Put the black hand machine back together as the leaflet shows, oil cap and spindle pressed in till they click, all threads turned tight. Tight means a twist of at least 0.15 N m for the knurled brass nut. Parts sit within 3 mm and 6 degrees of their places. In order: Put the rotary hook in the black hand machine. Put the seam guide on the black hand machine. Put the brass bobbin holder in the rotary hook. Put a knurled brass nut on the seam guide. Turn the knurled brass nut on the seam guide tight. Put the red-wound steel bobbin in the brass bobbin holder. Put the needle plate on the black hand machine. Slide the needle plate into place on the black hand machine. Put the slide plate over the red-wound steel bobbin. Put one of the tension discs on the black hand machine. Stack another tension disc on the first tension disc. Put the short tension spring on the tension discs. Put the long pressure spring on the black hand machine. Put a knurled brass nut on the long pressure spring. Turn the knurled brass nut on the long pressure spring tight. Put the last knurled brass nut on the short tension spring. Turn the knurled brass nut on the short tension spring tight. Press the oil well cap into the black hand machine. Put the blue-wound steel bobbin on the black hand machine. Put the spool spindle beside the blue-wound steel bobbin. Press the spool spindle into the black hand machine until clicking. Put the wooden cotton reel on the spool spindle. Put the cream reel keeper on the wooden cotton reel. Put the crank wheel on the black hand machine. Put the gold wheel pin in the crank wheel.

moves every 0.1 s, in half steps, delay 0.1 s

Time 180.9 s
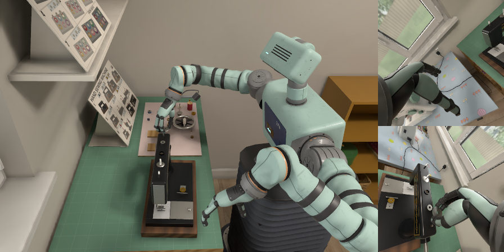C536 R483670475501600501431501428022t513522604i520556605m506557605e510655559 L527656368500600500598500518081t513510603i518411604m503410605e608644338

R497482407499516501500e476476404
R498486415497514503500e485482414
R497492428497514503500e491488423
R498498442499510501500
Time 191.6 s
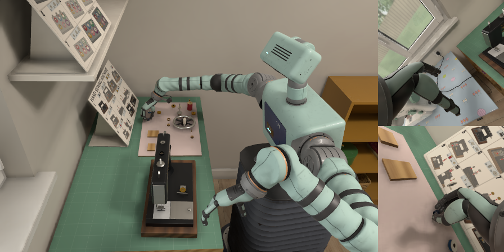C536 R452736586500600500410500457011t513528604i520551605m506551605e544681590 L527656368500600500598500518081t513510603i518411604m503410605e608644338

Rt500501500i500498500m500498500
Rt500502500m500499500
Rt500505499i499497499m500497499
Rt501510497i499495498m499496498
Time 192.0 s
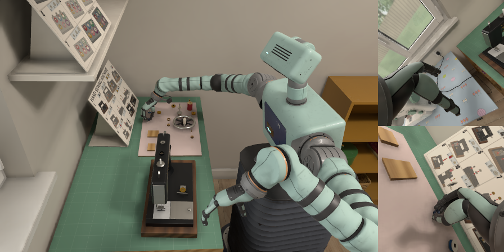C536 R452736586500600500410500457009t513528604i520549606m506549605e544681590 L527656368500600500598500518081t513510603i518411604m503410605e608644338

R503494500m499495498
R503486500t501510497i499495499
R501476499m500495498
R501466493
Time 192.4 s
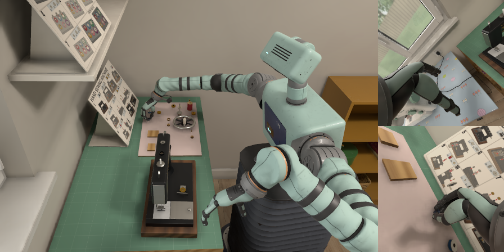C536 R453735586500600500410500457005t513530604i520548605m505548605e544680590 L527656368500600500598500518081t513510603i518411604m503410605e608644338

R503460484t501508497i499495498
R506454466500498500500m500496498
R508446443t500506498i500496498m500497499
R510442429500498500500
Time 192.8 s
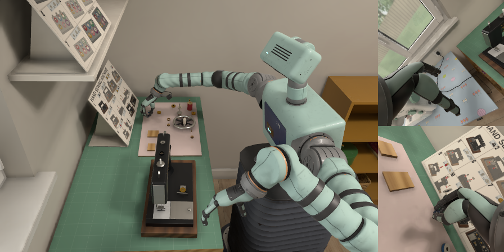C536 R453727582500600500410500457005t513530604i520548605m505548605e545676593 L527656368500600500598500518081t513510603i518411604m503410605e608644338

R511440419500496500500t500508498m500496499
R513442413i499496499m500496498
R514444411499496499500t501509497m500495498
R514446411499496499500
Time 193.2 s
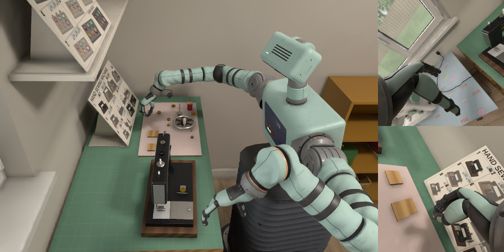C536 R455715565500600501411500455005t512530604i520548605m505548605e545670595 L527656368500600500598500518081t513510603i518411604m503410605e608644338

R513446410499496499500t501507498m500496499
R513448410t500506498i499497499
R516450410497496500500m499497498
R517452408t500505499
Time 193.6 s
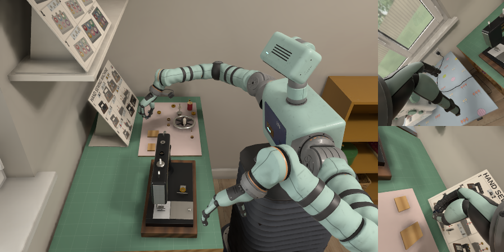C536 R457704545500600501412501453006t513530604i520548605m506548606e541665593 L527656368500600500598500518081t513510603i518411604m503410605e608644338

R517452408500496500500t500505499
R517452408500496500500m500497499
R520452408t500506498
R520454408497496500500
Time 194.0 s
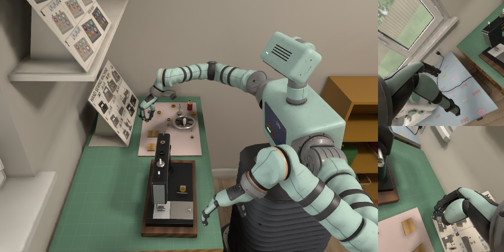C536 R460694525500600501413500451006t513529604i520548605m505548605e532663587 L527656368500600500598500518081t513510603i518411604m503410605e608644338

R520456408
R521458407500496500500t500505499
R524460406500496500500
R523460408500496500500i500498499
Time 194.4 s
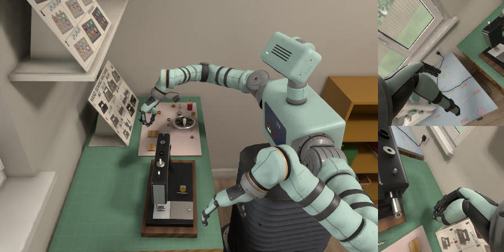C536 R464685504500600500414500449006t512530604i520548605m505548605e522661577 L527656368500600500598500518081t513510603i518411604m503410605e608644338

R523462408500496500500m500498499e456490429
R526464408497496500500t501505498e459490426
R527464406497496500500t501504499e463484424
R528466408i499499500
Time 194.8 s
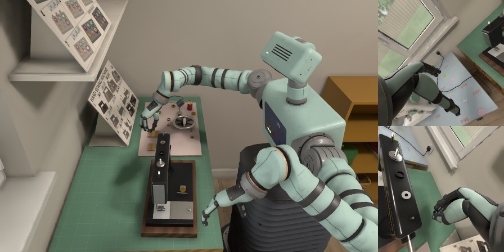C536 R469677483500600500415500447006t512529604i520548605m505548605e512657562 L527656368500600500598500518081t513510603i518411604m503410605e608644338

R528468408499496501500t500505499i499498500m500497499
R530474409t500506498
R530476415500498500500
R528482423500498500500t500504499
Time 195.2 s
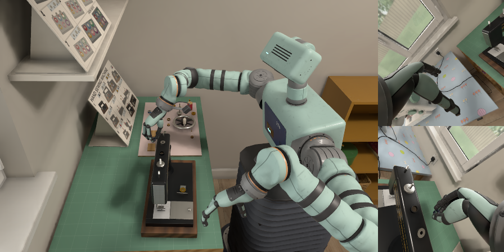C536 R474671462500600500417500444006t513530604i520548606m505548605e505652545 L527656368500600500598500518081t513510603i518411604m503410605e608644338

R526488435497496500500t500503499m500498499
R521492449
R518496462i500498499
R513502477t500503499i500499499
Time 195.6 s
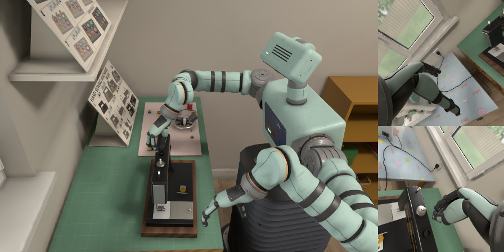C536 R480669447501600500418501443007t513529604i520548606m506548605e504648532 L527656368500600500598500518081t513510603i518411604m503410605e608644338

R509504487
R505502494t500505499i500498500
Rt500507498i499497499m500497498
Rt500508498
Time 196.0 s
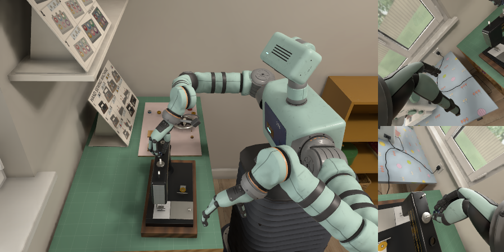C536 R481670443500600500418500443007t513529604i520548605m506548605e504648528 L527656368500600500598500518081t513510603i518411604m503410605e608644338

R502496504t500506498
hold
Rt500506498
R502498504t500507498m499496499
R502498507t501508498i500496499
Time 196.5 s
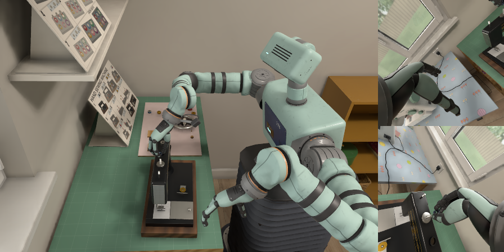C536 R481670443500600500418500443006t513530604i520548605m506548605e504648528 L527656368500600500598500518081t513510603i518411604m503410605e608644338

Rt501508497
Rm500496498
R501496501t500507498i499497499
Rt500506498
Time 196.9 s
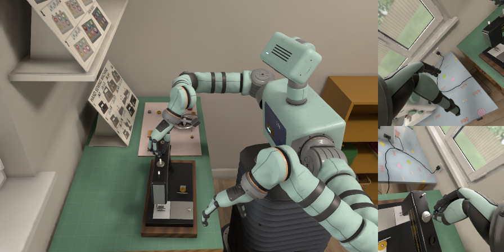C536 R481670443500600500418500443005t513530604i521548605m505548605e504648529 L527656368500600500598500518081t513510603i518411604m503410605e608644338

hold
hold
Rm500497499
hold
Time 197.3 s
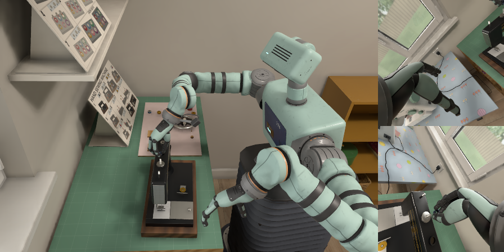C536 R481670443500600500418500443006t513530604i520548605m505548605e504648528 L527656368500600500598500518081t513510603i518411604m503410605e608644338

hold
R502506504e500516497
R502516504
R500516503
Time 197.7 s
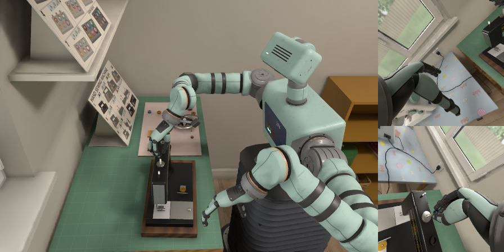C536 R481672443500600500418500443006t513530604i520548605m506548605e504650528 L527656368500600500598500518081t513510603i518411604m503410605e608644338

R500508503
R502502504
hold
hold
R501500501
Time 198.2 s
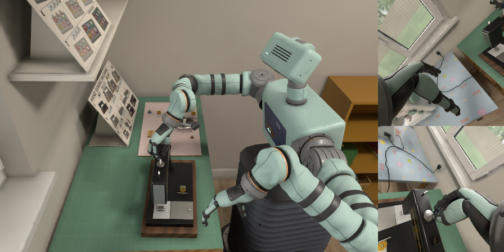C536 R481674444500600500418500443006t513530604i520548605m506548605e504652529 L527656368500600500598500518081t513510603i518411604m503410605e608644338

R501502501
R502502504
R502502504
hold
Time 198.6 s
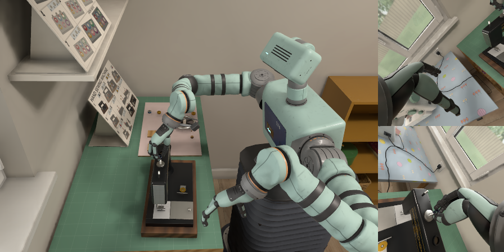C536 R481675444500600500418500443006t513530604i520548605m506548605e504652529 L527656368500600500598500518081t513510603i518411604m503410605e608644338

hold
R501498501
hold
R503498503
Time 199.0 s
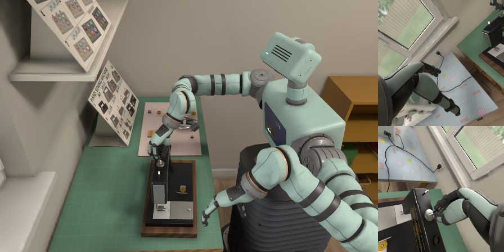C536 R481675444500600500418500443006t513530604i520548605m506548605e504653529 L527656368500600500598500518081t513510603i518411604m503410605e608644338

R503504503
R503510503
R503514503
R500514503
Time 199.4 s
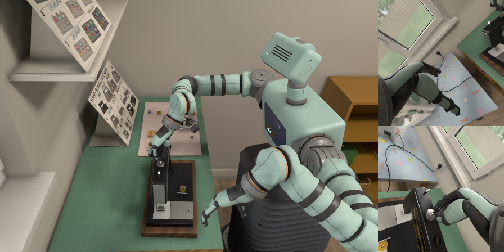C536 R481677443500600500418500443006t513530604i520548605m506548605e504654529 L527656368500600500598500518081t513510603i518411604m503410605e608644338

R500510503
R503504503
R503500503
hold
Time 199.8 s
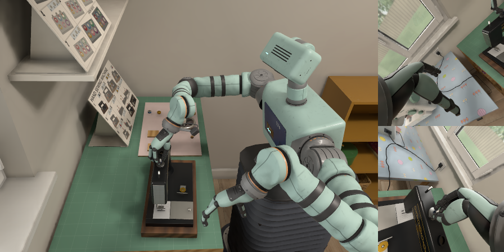C536 R481679444500600500418500443006t513530604i520548605m506548605e504656529 L527656368500600500598500518081t513510603i518411604m503410605e608644338

hold
Rt501505498i499498499
Rt500502500i500499500m500499500
Rt500499500i500501500m500501500
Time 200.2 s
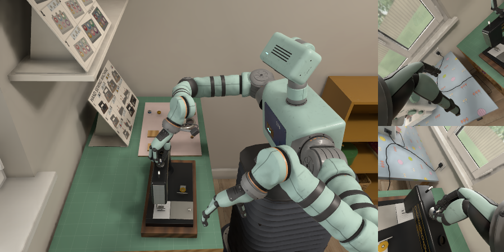C536 R481680444500600500418500443006t513530604i520548605m506548605e504656529 L527656368500600500598500518081t513510603i518411604m503410605e608644338

R501494501t500499500i500501500m500502500
R501482501t500498500i500502500m500502500
R502468504t500498500i500503500m500503500
R502460510t500494500i500507500m500506500
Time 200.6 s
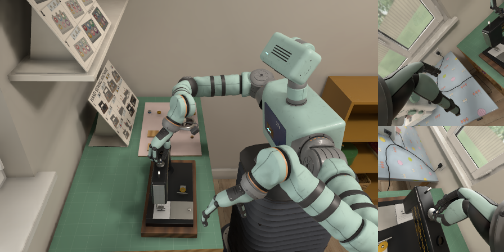C536 R481677443500600500418500443010t513528604i520550605m506550605e504655529 L527656368500600500598500518081t513510603i518411604m503410605e608644338

R501460517500504500500t500489500i500512500m500511500
R498464544500510500500t500484500i500516500m500515500
R494474573500516500500t500488500i500512500
R494486594500520500500
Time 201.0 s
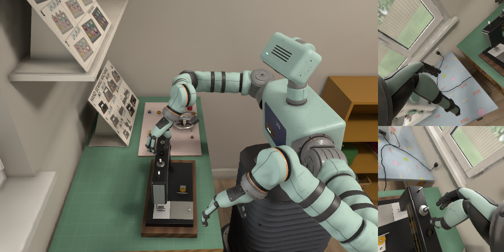C536 R480670450500600500415500447035t512516604i520564606m506563605e504649533 L527656368500600500598500518081t513510603i518411604m503410605e608644338

R494498607501522499500
R493508611501524499500e519504587
R494516609501524499500
R497526606501522499500
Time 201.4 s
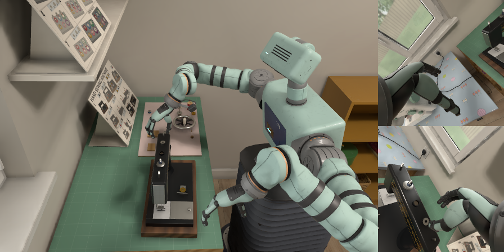C536 R479671472500600499407500462044t512511604i520568605m506567605e507647551 L527656368500600500598500518081t513510603i518411604m503410605e608644338

R498532605503522500500
R500542602503522500500
R503550596500522500500
R505562590500522500500
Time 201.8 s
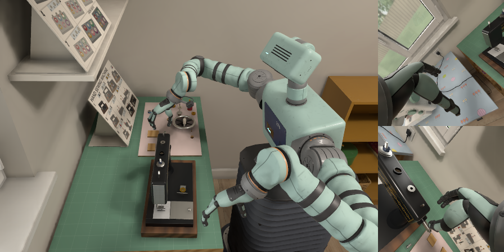C536 R478679494500600500403500478044t512511604i520568605m506567605e515649570 L527656368500600500598500518081t513510603i518411604m503410605e608645338

R509572580501520499500e547530555
R515582564501520499500e541536541
R519590548501520499500
R520594529500518500500
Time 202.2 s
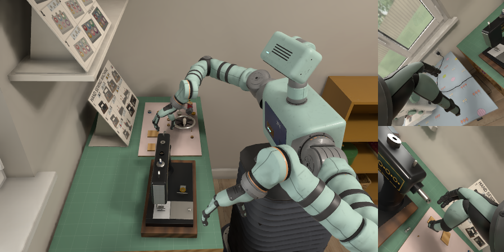C536 R481696510500600500400500493044t512511604i520568605m506567605e526655583 L527656368500600500598500518081t513510603i518411604m503410605e608644338

R521594513500516500500
R520586502500514500500
R517574496501514501500
R512560495501512501500
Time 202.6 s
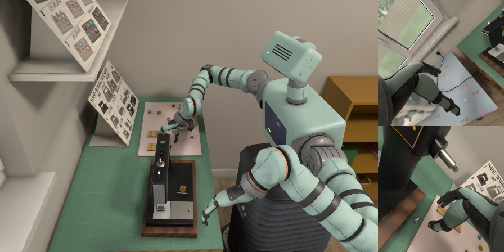C536 R484716513500600500400500505044t512511604i520568605m506567605e530666584 L527656368500600500598500518081t513510603i518411604m503410605e608644338

R507546495500508500500
R505532497500506500500
R504520498500504500500
hold
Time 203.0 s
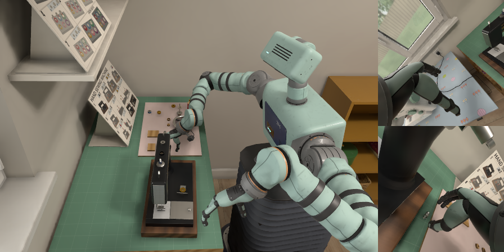C536 R486726512500600500401500511044t512511604i520568605m506567605e530674581 L527656368500600500598500518081t513510603i518411604m503410605e608644338

hold
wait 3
R501498499
hold
hold
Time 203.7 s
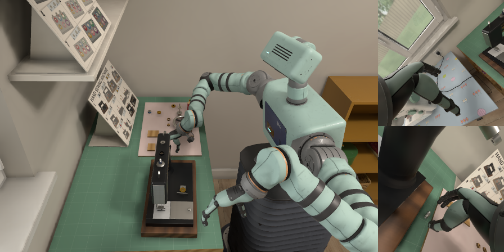C536 R486727511500600500401500512044t512511604i520568605m506567605e530675581 L527656368500600500598500518081t513510603i518411604m503410605e608644338

hold
Rt500499500i499501500
Rt500495501i498506501m499491496
Rt500487501i496514501m498478484
Rt500482500i495518499m499472468
Rt501484498i495515497m501480464
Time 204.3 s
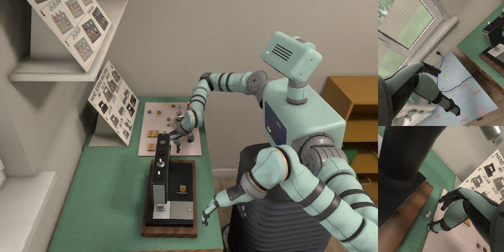C536 R486727511500600500401500512050t512503605i518578607m504552596e530675581 L527656368500600500598500518081t513510603i518411604m503410605e608644338

Ri496508497m501490474
Rt500495499
Rm500499495
hold
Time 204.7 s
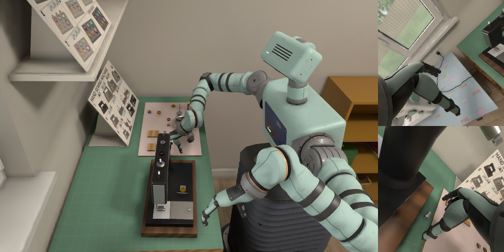C536 R486727511500600500401500512060t513490603i513589604m505536564e530675581 L527656368500600500598500518081t513510603i518411604m503410605e608644338

hold
hold
R500504500500504500500t500504501i500490502
R500510500t500510501i500484502
R499514501500506500500t500512501i500484501
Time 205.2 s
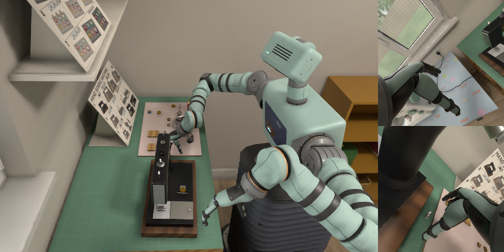C536 R486728511500600500401500513056t513492604i513584605m505537562e529676580 L527656368500600500598500518081t513510603i518411604m503410605e608644338

R500514503499506501500t500513500i500488500
R501512501499506501500t500511500i500489500
R500512500500506500500t500512500i500489500
R500514500501504501500t500512500i500495500
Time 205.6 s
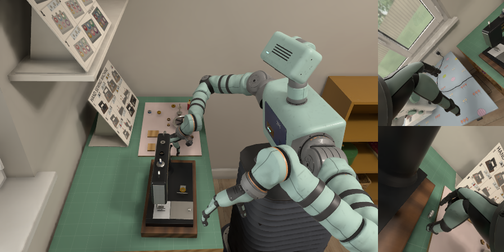C536 R485731511500600499402500518033t513507604i513567605m505537562e530678579 L527656368500600500598500518081t513510603i518411604m503410605e608644338

R500514500501504501500t500510500i500495500
R501510501500504500500t500504500i500493499m500500499
R501508501500504500500t500499500i500498500m501500500
R501506501t500499500i500499500m500500501
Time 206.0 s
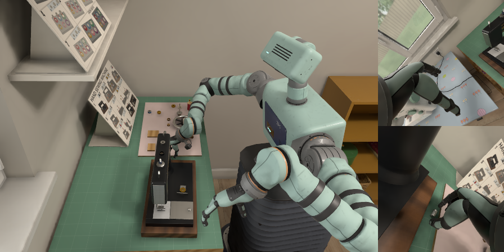C536 R485735511500600500402500521019t513516605i513560605m505537562e530681578 L527656368500600500598500518081t513510603i518411604m503410605e608644338

R501506501t501510498i501492498m500500499
R501506501t500502500i500501500m499500500
R501504501t500505499i500497499
R503504500t499497501i499505501m500500501
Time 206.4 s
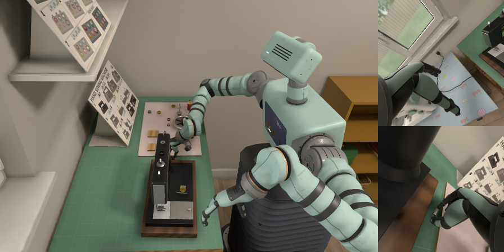C536 R485737511500600500402500521014t513520604i513557605m505536562e530682577 L527656368500600500598500518081t513510603i518411604m503410605e608644338

R501506499
R500504500
R501502501t500499500
hold
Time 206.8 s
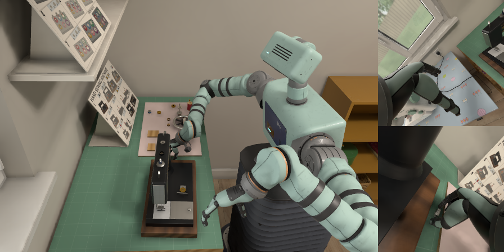C536 R485738511500600500402500521018t512518605i513560605m505536562e530683577 L527656368500600500598500518081t513510603i518411604m503410605e608644338

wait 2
R500498503t500504500i500498500
Rt500509500i500492500
R501498501t500505500i500494500
Rt501505499i501495499m500500498
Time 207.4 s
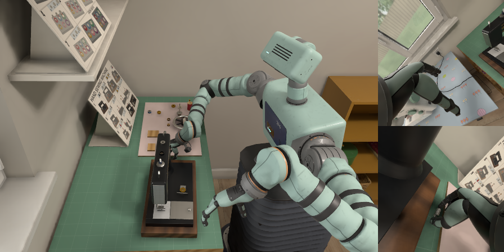C536 R485738511500600500402500521014t512521605i513558605m505536563e530683577 L527656368500600500598500518081t513510603i518411604m503410605e608644338

Rt501506499i501495499m500500497
hold
Rt500503499m500500497
Rt500503499m500500497
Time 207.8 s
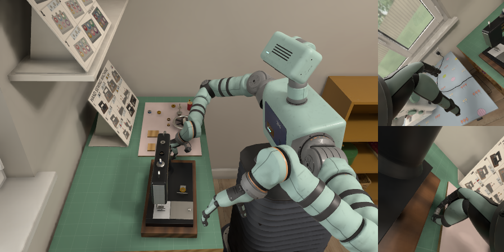C536 R485738511500600500402500521007t513526604i513554605m505537560e530683577 L527656368500600500598500518081t513510603i518411604m503410605e608644338

Rt500504499i500496499
R501496501m500500498
R501488501
R501480501
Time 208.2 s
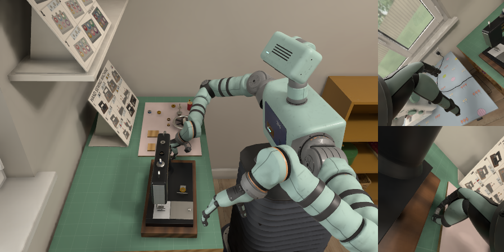C536 R485738511500600500402500521007t513526604i513553605m505537557e530683577 L527656368500600500598500518081t513510603i518411604m503410605e608644338

R501478501
R503476500
R504476504
R506478508
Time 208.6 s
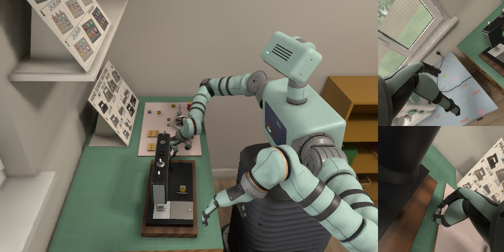C536 R485734511500600500402500521007t513526604i513553605m505537556e530681578 L527656368500600500598500518081t513510603i518411604m503410605e608644338

R511484518
R516488527
R523492537e518474534
R528496544
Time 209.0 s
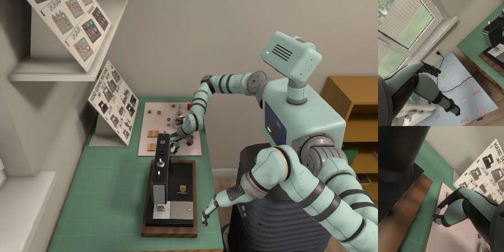C536 R487731515500600500402500521007t513526604i513553605m505537556e532678581 L527656368500600500598500518081t513510603i518411604m503410605e608644338

R527498545
R525498544
R525498538
R523498534
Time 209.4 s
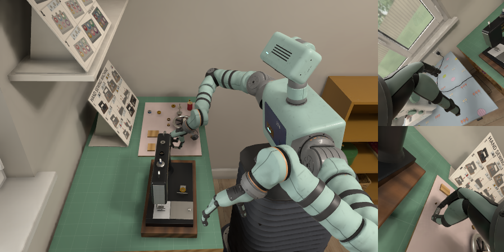C536 R493731524499600500402499521006t513526604i513553605m505537556e538672589 L527656368500600500598500518081t513510603i518411604m503410605e608644338

R520498531
R519498530
R517498526
R514500520
